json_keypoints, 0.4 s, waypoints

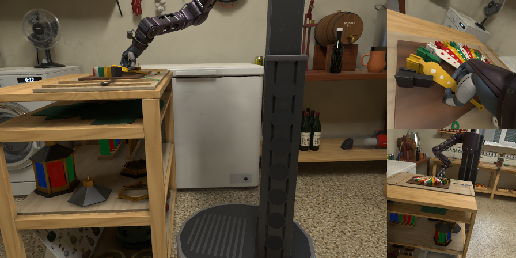R 513 -142 870, 13 21 -97, 86 -50 0, 14, tips 14 21 90, 14 58 92, 5 36 62, -8 34 56, -17 33 50. Base. Camera -64 952 944, 25 -93 -27, -97 -25 -2
{"arm": {"points": [498.4, -167.1, 986.1, 498.9, -133.6, 869.6, 527.9, -150.5, 869.7], "thumb": [14.0, 20.8, 90.5], "index": [14.1, 57.8, 92.0], "middle": [5.3, 36.1, 62.1], "ring": [-8.0, 33.8, 55.9], "little": [-17.5, 33.2, 50.1]}, "base": [0.0, 0.0, 0.000]}

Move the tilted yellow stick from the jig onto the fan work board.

{"arm": {"points": [498.7, -167.3, 983.4, 501.0, -134.8, 867.0, 526.4, -149.5, 867.1], "thumb": [15.0, 25.8, 90.5], "index": [15.0, 52.8, 92.0], "middle": [5.3, 36.2, 62.2], "little": [-17.3, 33.2, 50.2]}, "base": [0.0, -0.2, 0.000]}
